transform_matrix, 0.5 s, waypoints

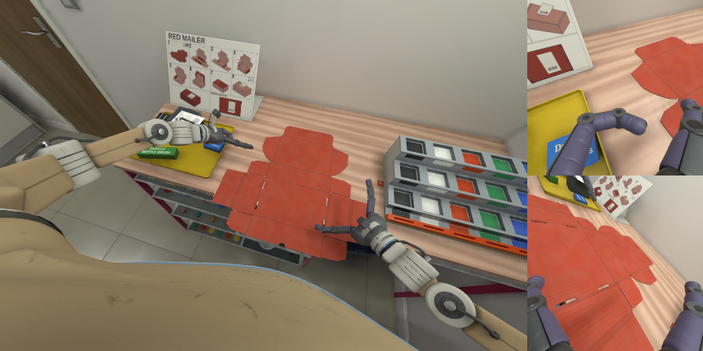R 399 -124 968, 70 62 -36, 71 -54 46, 126, tips 0 -101 128, 0 102 129. L 576 293 960, 71 -36 -61, -43 -90 3, 58, tips 0 97 132, 0 22 98. Base. Head 17 57. Camera 81 21 1529, 51 16 -84, 29 -96 0
right matrix: -0.090 0.707 0.701 0.399 0.574 -0.538 0.617 -0.124 0.814 0.458 -0.357 0.968; gripper: 0.126; thumb: 0.000 -0.101 0.128; index: 0.000 0.102 0.129
left matrix: 0.559 -0.428 0.710 0.576 -0.234 -0.903 -0.360 0.293 0.795 0.035 -0.605 0.960; gripper: 0.058; thumb: 0.000 0.097 0.132; index: 0.000 0.022 0.098
base: 0.000 0.000 0.000
head: 0.299 0.999

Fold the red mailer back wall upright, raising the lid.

right matrix: -0.090 0.707 0.701 0.402 0.574 -0.538 0.617 -0.109 0.814 0.458 -0.358 0.947; thumb: 0.000 -0.101 0.127; index: 0.000 0.103 0.128
left matrix: 0.559 -0.428 0.710 0.600 -0.234 -0.903 -0.360 0.283 0.795 0.035 -0.605 0.935; index: 0.000 0.022 0.097
